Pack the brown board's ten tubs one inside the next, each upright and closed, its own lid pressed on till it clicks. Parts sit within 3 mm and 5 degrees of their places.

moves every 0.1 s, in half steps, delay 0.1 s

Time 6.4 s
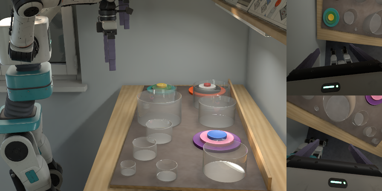C518 R462586595500600500520500402128e402520549 L473563697500600500520500402128e407515729

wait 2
R500500496500502500500
R497498488500504498500
R496498482502506498500
R494498477502508498500
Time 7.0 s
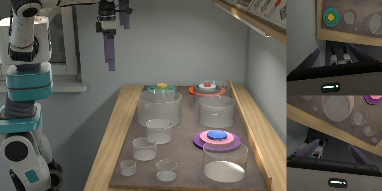C518 R462586593501600500518500402128e401521548 L473563697500600500520500402128e407515729

R491498471502510498500e476510482
R489500465504512498500e470514479
R488502463504514498500
R486504463504516498500
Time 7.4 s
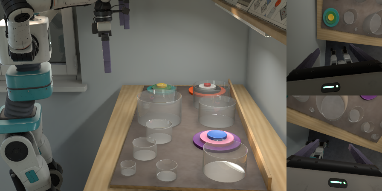C518 R460586586503600503509502400128e396524543 L473563697500600500520500402128e407515729

R482508464506516497500e469532471
R481512466508516499500e467538469
R481516472508514499500e473544471
R482520478508512499500
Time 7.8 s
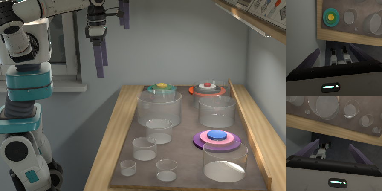C518 R456588578505600508497508400128e389532536 L472563697500600500520500402128e407515729

R484524483510512501500
R485528491510510501500e489558475
R486530503510506501500e498562478
R491528513508502501500e506564481
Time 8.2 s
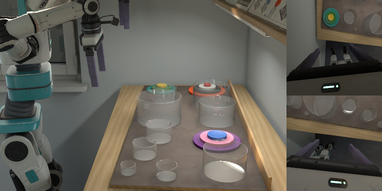C518 R452593576507599515489516402128e385544530 L473563697500600500520500402128e407515729

R494528521508500499500e515560488
R497526528508498499500e521560492
R499522534506496499500e532560495
R502520540504492500500e540552500
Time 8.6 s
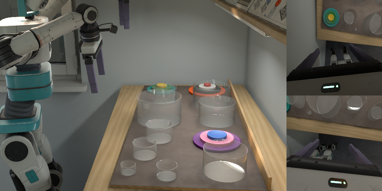C518 R451599581507597522490522403128e387558527 L472563697500600500520500402128e407515729

R506514546502490498500
R507510548498490496500
R507504548495488494500e552528513 Le502500500
R508500545495486492500e548514515
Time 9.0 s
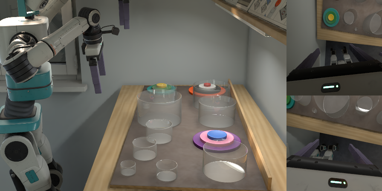C518 R452602591507597522497523403128e398569528 L473563697500600500520500402128e407515729

R509496547493486491500e550504517 Le498500502
R508494543491488491500e550500517
R508490537491488491500e546496520
R507490531491490491500e540490520 Le500498502
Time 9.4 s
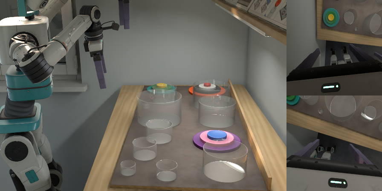C518 R454601600512598517508516402128e409570532 L473563697500600500520500402128e407515729

R507488527491492489500e534486519 Le500504500
R506488523489492489500e530484517
R504488520489492491500e528482517
R504490516491494491500e522482516
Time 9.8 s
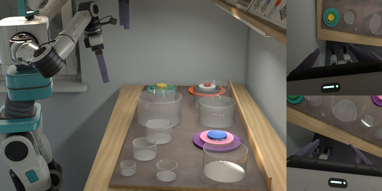C518 R456599606519598510516507402128e417567537 L473563697500600500520500402128e407515729

R503492514493496493500e517486512
R503492510495496494500e511486509
R503494506496496496500
R502496504498498496500
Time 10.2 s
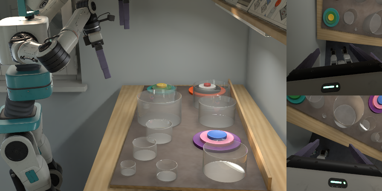C518 R456597609523597506520501402128e421564540 L473563697500600500520500402128e407515729

hold
R500500500500500500500
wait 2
B500500499
B500500495
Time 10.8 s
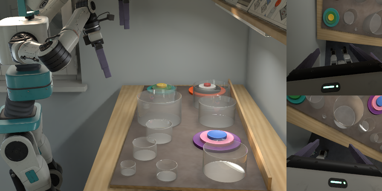C518 R456597609524597505520500402128e422563540 L473563697500600500520500402128e407515729

B500500488
B500500480
R500500498 L500500498 B500500472
B500500465
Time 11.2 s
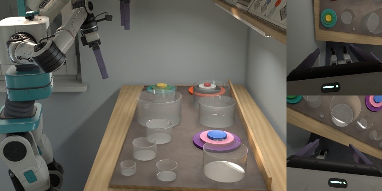C518 R454597604524597504516500401128e418563538 L474563691500600500515500401128e410515727

L500500498 B500500458
B500500451
L500500498 B500500445
R498500498 B500500440
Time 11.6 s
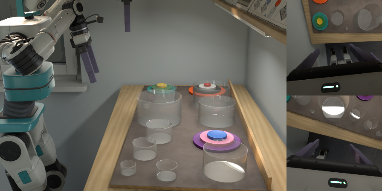C518 R445597591525597500502500400128e402563530 L477563674500600500501500400128e418515719

B500500435
B500500431
B500500427
L500500498 B500500424
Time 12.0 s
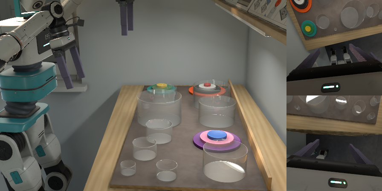C518 R429597573524597495481500402128e375563523 L478563648500600500481500402128e428515705

B500500421
B500500420
B500500419
B500500419
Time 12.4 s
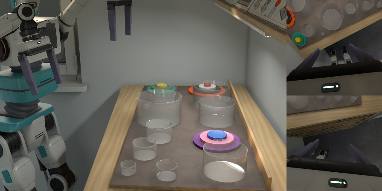C518 R406597557523597490458500409128e341563522 L471563617500600500458500409128e437515685

B500500419
B500500420
B500500423
B500500426
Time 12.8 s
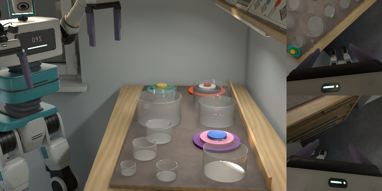C518 R379597547519597484437500423128e307563529 L457563589500600500436500423128e441515663

B500500429
B500500433
B500500438
B500500443
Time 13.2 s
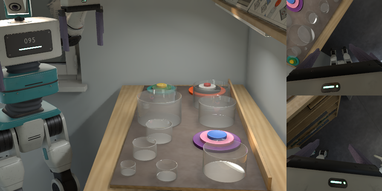C518 R354597544516597481422500438128e280563542 L439563569500600500421500438128e439515643

L502500502 B500500449
B500500455
B500500462
R502500500 B500500469
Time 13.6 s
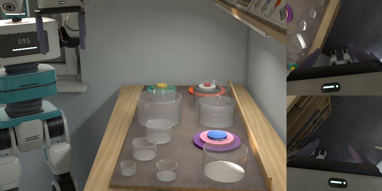C518 R336597545512597478413500451128e262563555 L425563557500600500413500451128e436515630

B500500476
L502500500 B500500484
R502500500 B500500492
L502500502 B503500498
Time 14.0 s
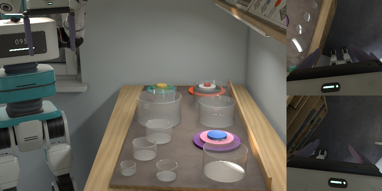C518 R329597546511597478410500456128e254563562 L418563552500600500410500457128e433515623

B511500500
B523500500
B536500500
B546500500
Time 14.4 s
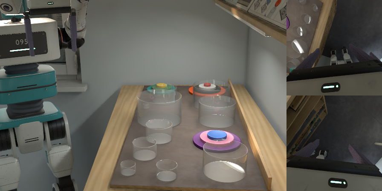C518 R332596540511597477410500456128e256563558 L421563547500600500410500457128e435515619

B554500500
B559500500
B562500500
B562500500
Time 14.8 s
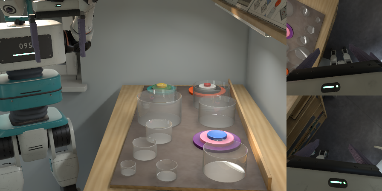C518 R343597518511597478410500456128e266563537 L431563524500600500410500457128e445515598

B561500500
B557500500
B550500500
B541500500
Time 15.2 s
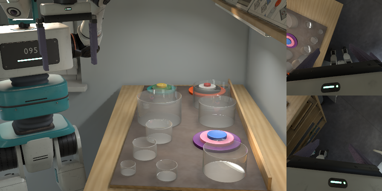C518 R354597494511597478410500456128e278563513 L443563500500600500410500457128e457515574

B530500500
B519500500
B508500501
B501500505
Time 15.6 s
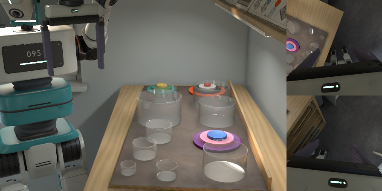C518 R360597483511597478410500456128e284563500 L448563489500600500410500457128e463515561

B498500513
B499500523
L504500500 B500500533
R504500498 B501500541
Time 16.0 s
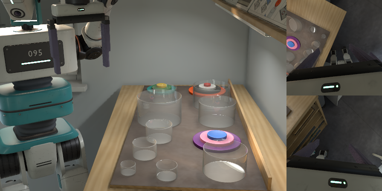C518 R365597483512597478412500452128e288563496 L453563493500600500412500452128e465515564

B501500549
B501500556
B500500563
B500500568
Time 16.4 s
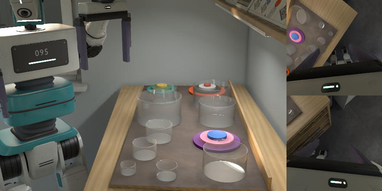C518 R384597481515597481421500438128e304563483 L469563506500600500421500439128e469515576

L502500502 B500500572
B500500576
B500500578
B500500579
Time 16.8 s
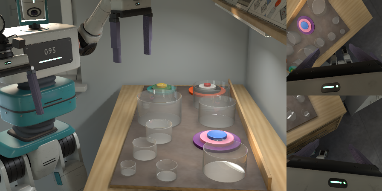C518 R410597484519597485437500422128e331563469 L488563528500600500437500422128e471515596

B500500579
R500500502 B500500578
B500500575
B500500571
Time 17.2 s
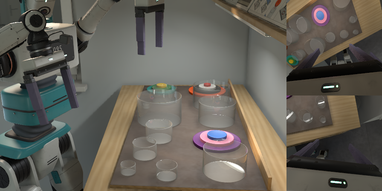C518 R437597495522597490458500409128e364563460 L501563555500600500457500409128e469515618

B500500566
B500500561
B500500555
R500500498 B500500547
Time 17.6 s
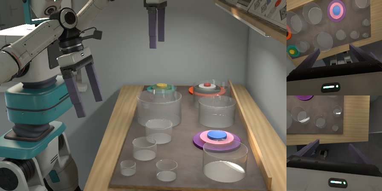C518 R456597507524597494477500403128e393563459 L507563580500600500476500403128e463515635

L500500498 B500500538
B500500530
B500500521
R498500498 L498500498 B500500511
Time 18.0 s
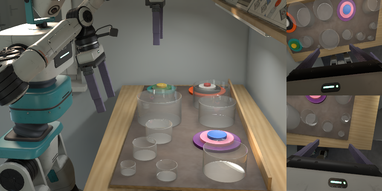C518 R465597516524597497488500401128e410563461 L508563594500600500487500401128e457515645

hold
hold
hold
L502500500
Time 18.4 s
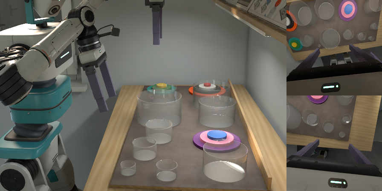C518 R466597516525597497489500401128e412563462 L508563595500600500488500401128e456515646

hold
hold
R512484497500500500462 L513488509500500498481
R527470493500500498500 L528480519499500494500
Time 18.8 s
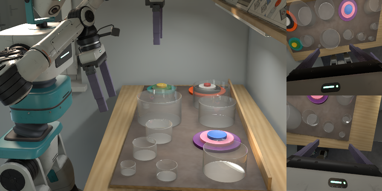C518 R466596516525597497489500401128e412563462 L509563595500600500488500401128e456515646

R555478489499502494500 L550500535499498488500
R581496484499502492500 L567528548498498484500
R595508481497502492500 L578544555498498482500
R600512478497504492500 L580548556498500480500e520520556
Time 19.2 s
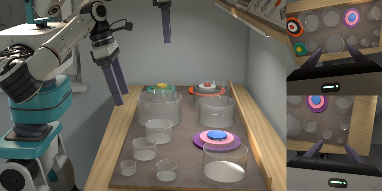C518 R480593514528596497488500401090e418563464 L521565603510600499489500401109e458516650

R600514476499504490500 L580548554498500480500e522524556
R600516478499502488500 L578548555498498480500e523530552
R600520478497502490500 L576550555498498482500
R600524478497502490500 L576552553498498482500
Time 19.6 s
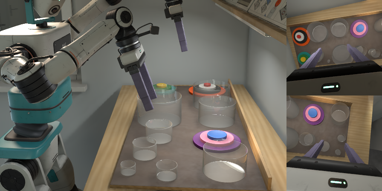C518 R502596509533594495486500401090e426564468 L538576616524597498490500400109e463521661

R600524478499502488500 L576554553498500482500
R598526476499504488500 L574556553498500480500
R596528478497504490500 L574556553498498480500e518544540
R596530478497502490500 L573556551498498482500
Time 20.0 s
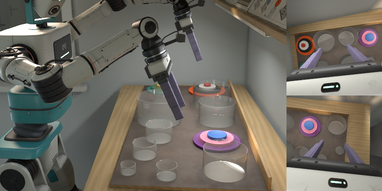C518 R523602504539592493483500401090e435567474 L555588628537593497491500400109e466529670

R598532478499502490500 L573560551498498482500
R596536478499502490500 L571560549498498482500
R590538479497502490500 L565560548498500484500
R581540482497502490500 L558560542499500486500
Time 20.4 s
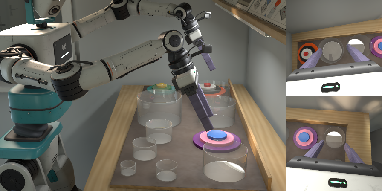C518 R544609499544590492482500402090e444569482 L570601639549587496492500400109e470539676

R555542489499502492500 L539556528499498490500
R529540493 L519546512499498494500
R512524495 L507524505500500496500
R504508500 L502508502
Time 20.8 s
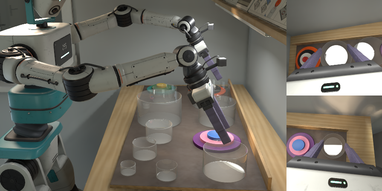C518 R555618497547588491481500402090e450572489 L578613644554584496492500400109e473547677

hold
R500500500
hold
hold
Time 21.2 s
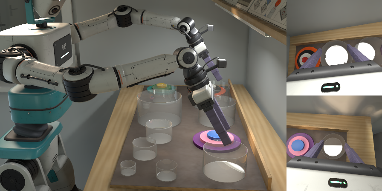C518 R555618497547588491481500402090e450572489 L578613644554584495492500400109e473548678

hold
L500498498
hold
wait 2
L498536502
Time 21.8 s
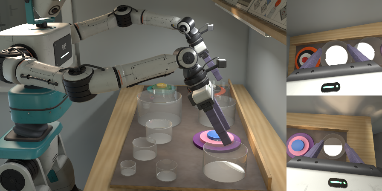C518 R555618497547588491481500402090e450572489 L578613644554584495492500400109e473548677

L498570502
L500580502
L500570500
L498560498
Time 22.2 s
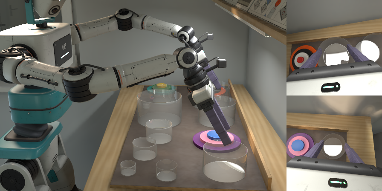C518 R555618497547588491481500402090e450572489 L578625645554584496492500400109e474553678

L500550500e506536503
L500538500
L500528502500500500514
L500514500
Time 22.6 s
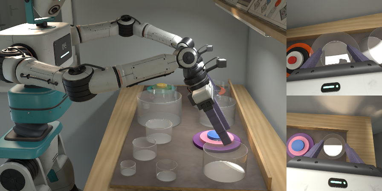C518 R555618497547588491481500402090e450572489 L578636645554584496492500400109e475560678

hold
hold
hold
hold
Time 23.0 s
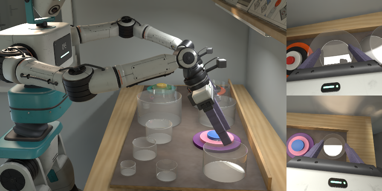C518 R555618497547588491481500402090e450572489 L578638644554584495492500400120e476561678

L500496500
L498478498
L496452496
L491426493
L485410489500502500500
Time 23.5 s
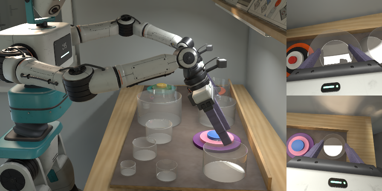C518 R555618497547588491481500402090e450572489 L577633644554584496492500400120e475558679

L481404486
L472406481500504500500
L452422466500506500500
L435442456500508500500
